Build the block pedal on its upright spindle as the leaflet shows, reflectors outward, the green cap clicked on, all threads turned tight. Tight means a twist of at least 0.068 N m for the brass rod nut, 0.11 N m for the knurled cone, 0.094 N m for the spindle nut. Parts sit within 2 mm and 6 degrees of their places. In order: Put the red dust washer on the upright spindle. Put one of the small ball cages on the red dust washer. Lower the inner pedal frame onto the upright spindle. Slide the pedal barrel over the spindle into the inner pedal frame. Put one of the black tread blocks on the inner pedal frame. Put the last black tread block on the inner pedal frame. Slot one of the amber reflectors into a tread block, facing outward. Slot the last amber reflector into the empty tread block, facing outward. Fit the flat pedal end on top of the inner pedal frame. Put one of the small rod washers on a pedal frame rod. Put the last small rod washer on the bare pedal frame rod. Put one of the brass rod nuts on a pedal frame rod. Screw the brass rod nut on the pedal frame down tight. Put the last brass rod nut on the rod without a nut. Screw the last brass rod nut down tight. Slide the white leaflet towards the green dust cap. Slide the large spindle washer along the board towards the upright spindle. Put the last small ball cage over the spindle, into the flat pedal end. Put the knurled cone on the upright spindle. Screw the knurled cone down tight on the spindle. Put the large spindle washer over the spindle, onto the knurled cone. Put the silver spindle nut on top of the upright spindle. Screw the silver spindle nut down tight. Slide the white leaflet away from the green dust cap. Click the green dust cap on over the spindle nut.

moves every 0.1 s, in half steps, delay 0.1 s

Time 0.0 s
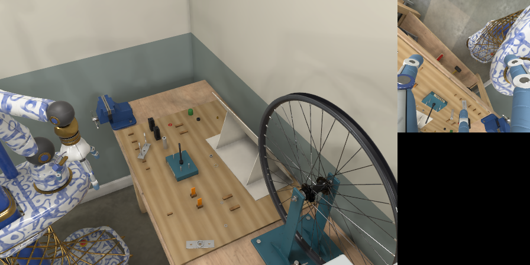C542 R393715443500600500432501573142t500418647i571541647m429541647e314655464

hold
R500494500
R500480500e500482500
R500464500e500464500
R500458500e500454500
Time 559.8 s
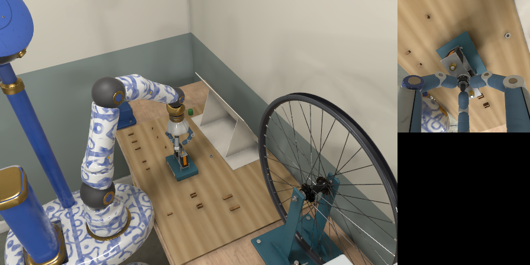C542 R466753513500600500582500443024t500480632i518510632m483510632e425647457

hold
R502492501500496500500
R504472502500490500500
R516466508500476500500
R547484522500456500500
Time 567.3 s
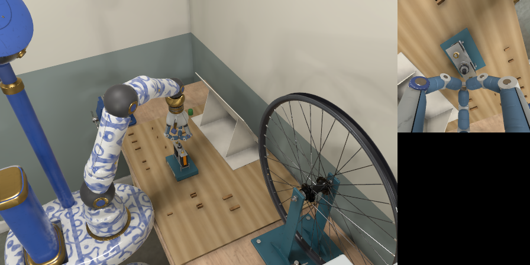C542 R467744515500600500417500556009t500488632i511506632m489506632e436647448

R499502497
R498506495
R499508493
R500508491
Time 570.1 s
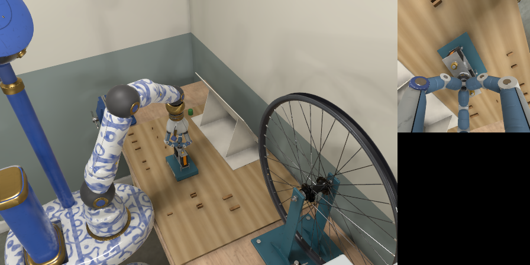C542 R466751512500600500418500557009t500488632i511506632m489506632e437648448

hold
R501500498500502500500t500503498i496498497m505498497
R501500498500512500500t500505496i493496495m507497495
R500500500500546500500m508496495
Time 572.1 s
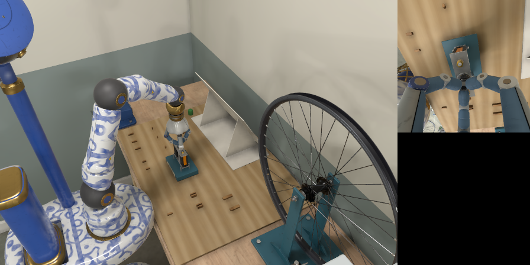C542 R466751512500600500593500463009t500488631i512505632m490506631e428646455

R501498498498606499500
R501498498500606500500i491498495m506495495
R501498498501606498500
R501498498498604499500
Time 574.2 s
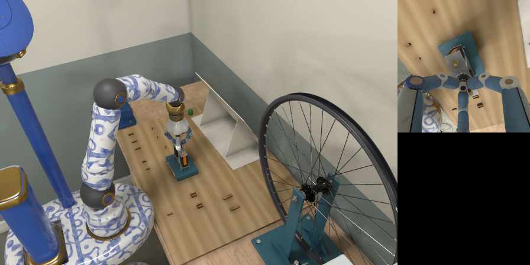C542 R466752512500600499596500472016t500483631i513508632m486508632e428646455

R500498500501390503500
R500500500499390502500
R500500500500390500500i501500501
R500500500502390501500
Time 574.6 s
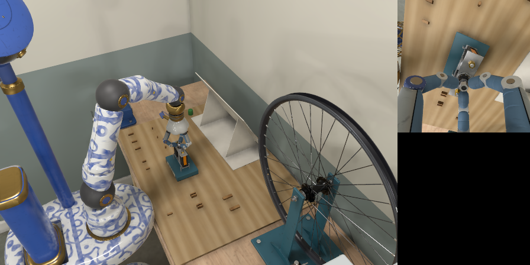C542 R466751512500600500591500541018t500483632i514508632m485508632e430647454

R500498500501390503500
R500500500499390502500
R500500500500392500500
R500500500500392500500
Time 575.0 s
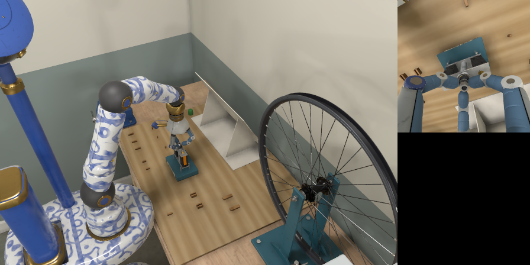C542 R466751512500600500534500594019t500482632i515508633m485508632e432647452

R500500500502390501500e520504488
R500500500502390501500
R501500498500390500500
R498500499500390500500
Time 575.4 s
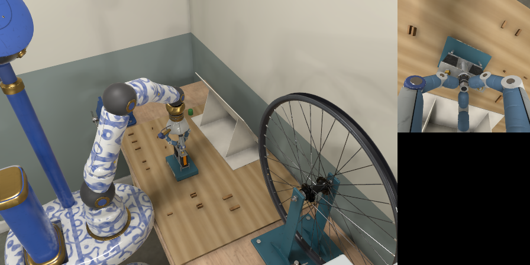C542 R466751512500600500447500585019t500482632i515508633m485508632e436647449

R500500500499390502500
R500500500499390502500
R500500500500392500500
R500500500502392501500
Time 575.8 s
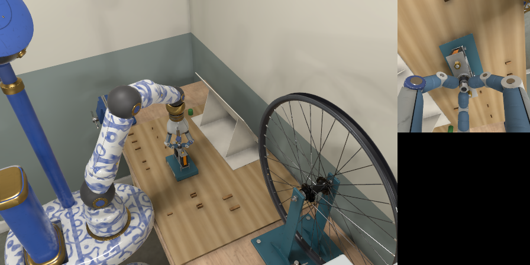C542 R466752512500600499402500521019t500482632i515508633m485508632e440649447

R500500500502398501500
R500498500500434500500
hold
R498500499500496500500
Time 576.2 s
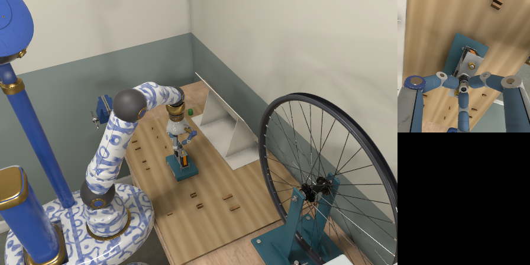C542 R466751512500600500407500463019t500482632i515508633m485508632e443649445

hold
hold
R500500500500504500500t500503501i497499500m502499501
R500500500500506500500t500505501i495498500m504498501
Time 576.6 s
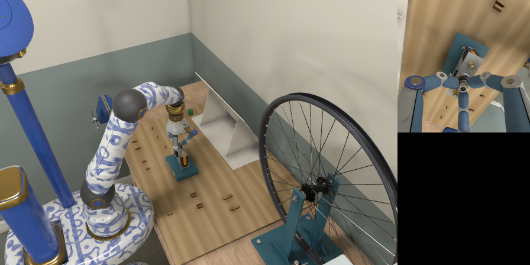C542 R466751512500600500407500463019t500482632i515508633m485508632e443649445

R500500500500508500500t500505500m504498500
R500500500500514500500t500505500i495497500m505498500
R500500500500548500500t500500499i495497499m501500499
R500500500500586500500t500501498i498499498m502499498
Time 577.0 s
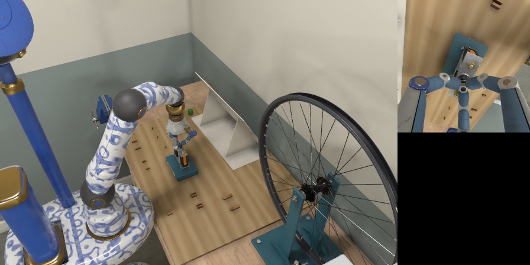C542 R466752512500600500405500469011t500487633i511507633m488507633e442649445

R500500500500606500500t500504497i495497496m505496496
R500498500500610500500t500507496i492496494m509494494
R500498500498610499500t500507496i491495493m509494493
R501498498498608499500
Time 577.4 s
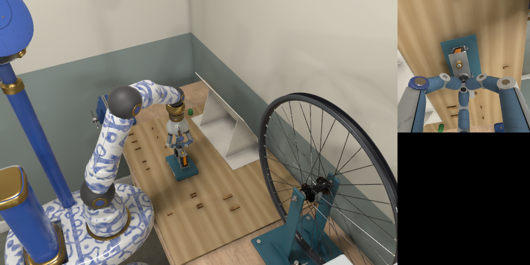C542 R466752512499600500407499538009t500487632i510506633m489506633e438648448

R501498498498608499500
R501498498501610498500
R501498498501610498500
R501496498500608500500
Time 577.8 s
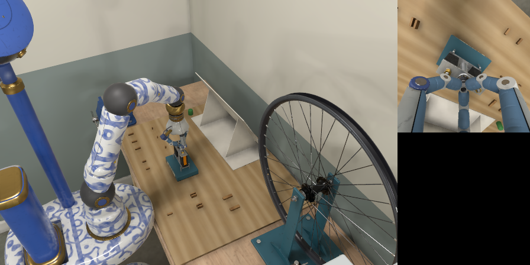C542 R466752512500600500462500593008t500488632i510506632m489506632e435647450

R501498498500608500500
R501498498498610499500
R501496498498610499500
R501498498500610500500
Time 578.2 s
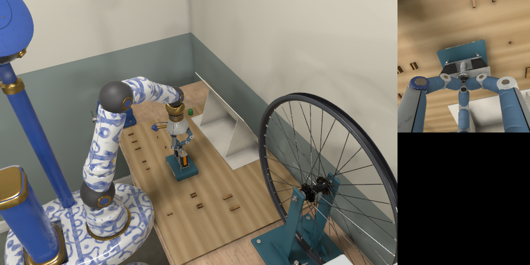C542 R466752513500600500549500587008t500488632i510506632m489507632e431647453

R501496498501610498500
R502496496500608500500
R501496498500608500500
R501496498498610499500
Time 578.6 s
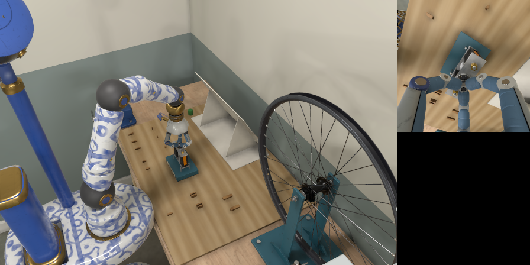C542 R466752513500600500593500536008t500488632i510506632m490506632e429647454

R499496497499610497500
R499496497501608498500m507494495
R499496497501608498500
R499496497500610500500
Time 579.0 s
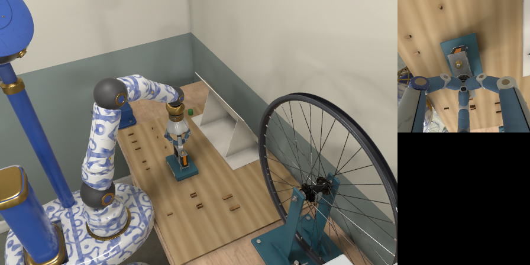C542 R466752513500600500586500450008t500488632i510506632m489506632e426646456

R499496497500610500500
R499496497500608500500
R501496498498608499500
R501496498498602499500
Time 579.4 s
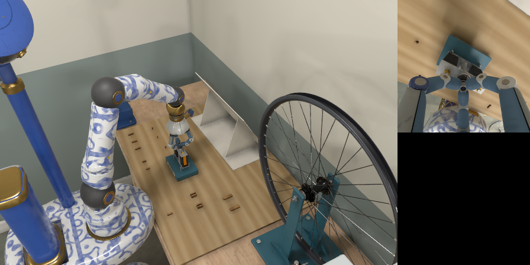C542 R466752512499600500524500403008t500487633i510505632m489505633e424646458

R499496497501566498500
R498496499501526498500
R500496500500504500500
hold
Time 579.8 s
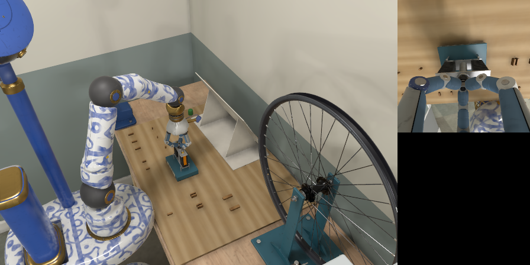C542 R466752512500600500485500401008t500487633i510505632m489505633e423646458

Rt500504497i494498496m506497496
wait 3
R498494499
hold
hold
Rt500505496i493496494m507496494
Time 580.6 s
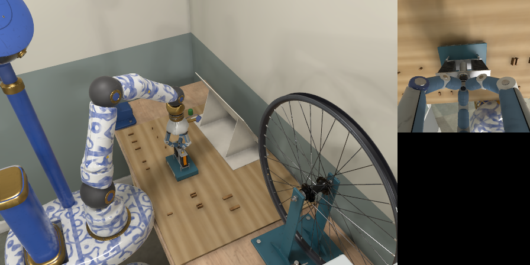C542 R466752512500600500485500401009t500487633i510506633m489506633e423646458

Rt500506496i493495494m508495494
R501496498500498500500t500503498i496498497m504497497
R500494500500496500500t500499500i500501500m500500501
R500494500500472500500i501501500m499501500
R498496499500432500500t500498500i501501500m499501500
R498498499500402500500t500498500i502501500m498501499
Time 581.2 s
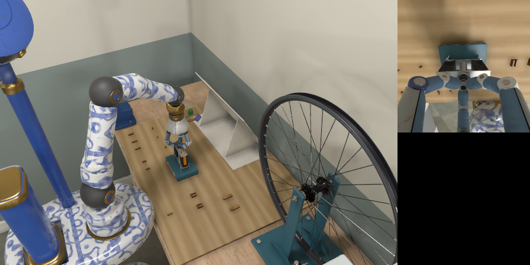C542 R466751512500600500494500400011t500486633i511507633m488506634e423646458

R500500500500390500500t500497500i502501500m497502500
R501500498499390502500t500496499i503501499
R501500498499390502500t500498500i503501499m498501500
R500500500501390503500
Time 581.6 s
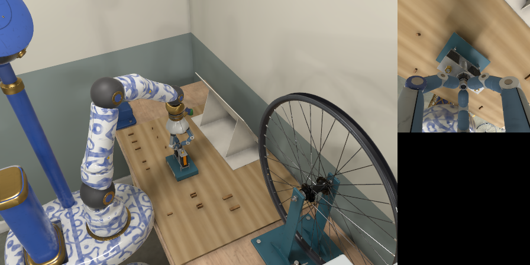C542 R466751512500600499564499423017t500483633i513508633m485508634e425646456

R500500500502390501500t500501500m500501499
R500500500502392501500
R500500500500390500500
R500500500499390502500
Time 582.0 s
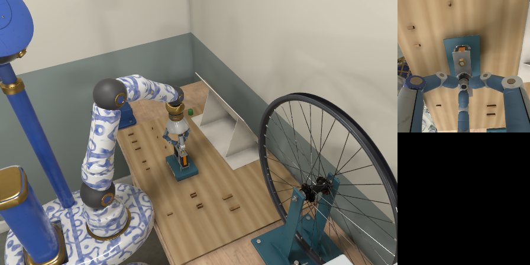C542 R466751512500600500600500502019t500482633i515509632m485509633e428646454

R500500500499390502500
R500500500502390501500
R500500500502390501500
R500498500499392502500e517502489
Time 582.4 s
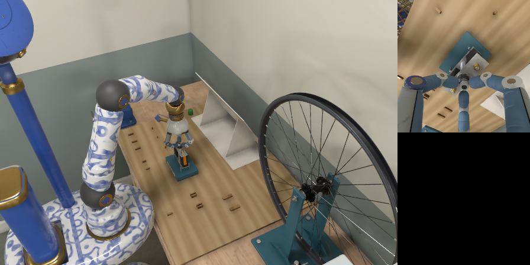C542 R466751512500600500568500573019t500482633i515509632m485509633e430646453

R500498500499390502500
R500500500500390500500
R500500500502392501500
R500500500502390501500
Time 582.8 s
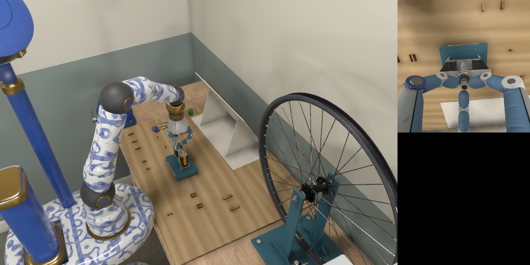C542 R466751512500600500495500600019t500482633i515509632m485509633e434647450

R500500500500390500500
R498500499500390500500
R500500500499392502500
R501500498499390502500
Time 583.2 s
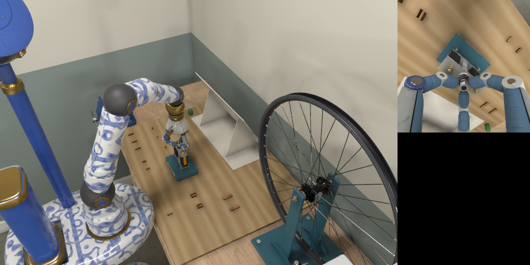C542 R466751512500600500425500566019t500482633i515509632m485509633e437648449

R500500500500390500500
R500500500502390501500
R500500500502392501500
R500500500502416501500
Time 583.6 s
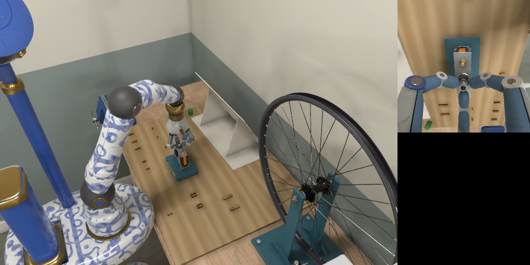C542 R466751512500600500400500501019t500482633i515509632m485509633e440648447

R500500500500456500500
R500498500
hold
hold
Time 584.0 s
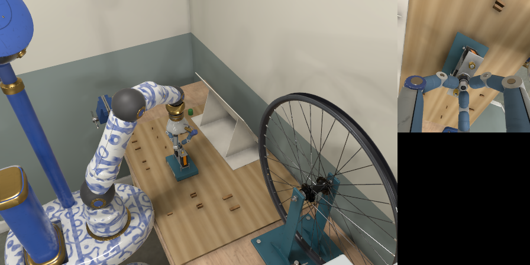C542 R466751512500600500407500463019t500482633i515509632m485509633e442649445

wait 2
R500502500
hold
R500502500
hold
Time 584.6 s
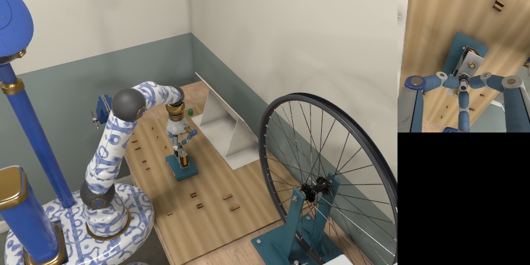C542 R466751512500600500407500463019t500482633i515509632m485509633e442649446

hold
R499500497500502500500t500503500i498498500m502498500
R499500497500506500500t500505500i496497500m504497500
R500500500500508500500t500505500m504497500
R500500500500514500500t500499500i496498500m505498500
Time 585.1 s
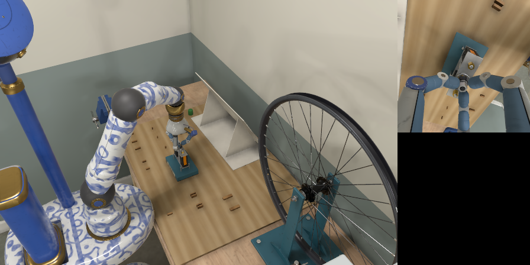C542 R466751512500600500406500466014t500485633i513507633m487507633e442649446

R500500500500548500500t500499500i496498500m501500500
R500500500500586500500i496498500
R500500500500606500500t500501499i499500499m502498498
R500500500498610499500t500504498i496498497m505496497
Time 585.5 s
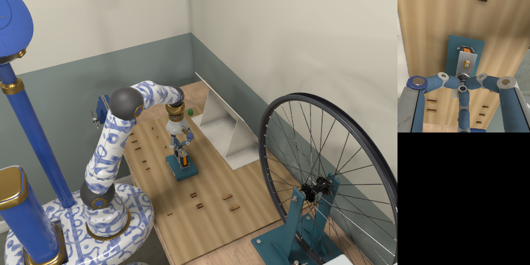C542 R466752512500600500400500508012t500485633i510506633m488508633e439648447

R500500500498608499500t500506496i493496494m509494494
R501500498498608499500t500507496i491495494m510493493
R501498498500610500500i491496494
R501498498501610498500t500505497i492496494
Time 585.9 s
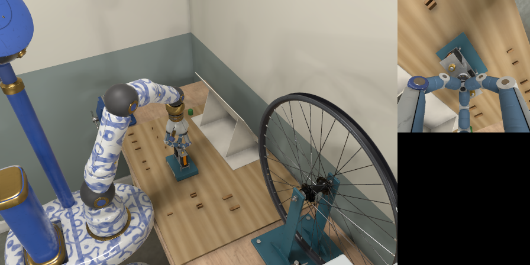C542 R466752512500600500429500570009t500487632i510505632m489507633e436648449

R501498498499608497500
R501498498498610499500
R502498496500610500500m510494493
R502498496500610500500
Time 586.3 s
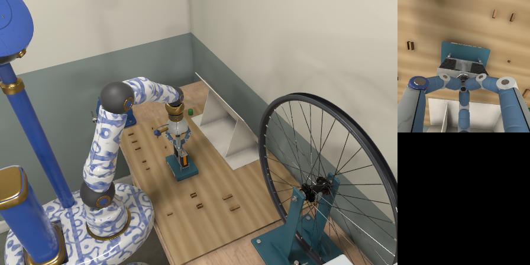C542 R466752513500600500511500599008t500487632i510505632m490507633e432647452

R502498496500610500500
R500498496500610500500
R500498496500608500500
R500498496500608500500m508494493
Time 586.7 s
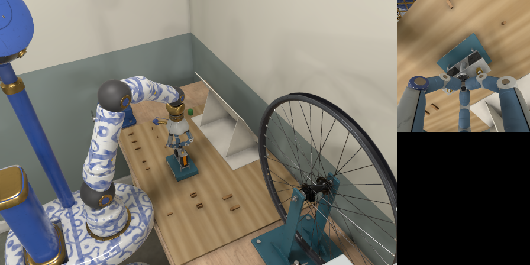C542 R466752513500600500579500561008t500487632i511505632m491507632e430647454

R499498497498610499500
R499498497498610499500
R499498497501610498500
R499496497501608498500
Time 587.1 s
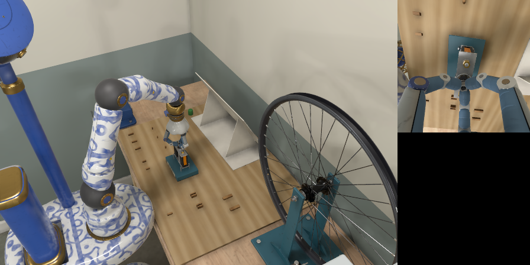C542 R466752513499600499600501496008t500487632i511505632m491507632e428647455

R499496497498608499500
R499498497498608499500
R499498497501610498500
R499496497501610498500
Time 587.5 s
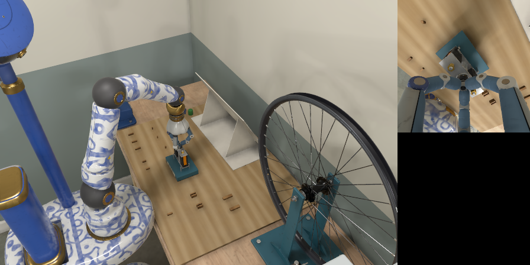C542 R466752512500600499568500426008t500487632i511505632m491507632e426646457

R498496499500608500500
R498498499500602500500
R500498500498566499500
R500496500
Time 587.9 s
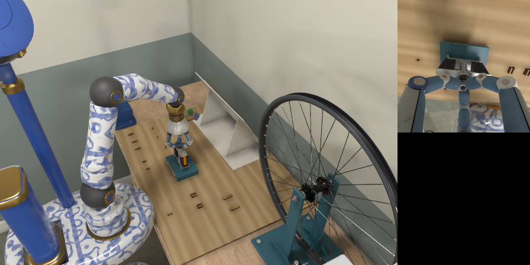C542 R466752512500600500496500400008t500486632i510505632m491506632e423646458

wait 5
R500494500
hold
hold
R500494500500498500500t500504497i493498495m506497495
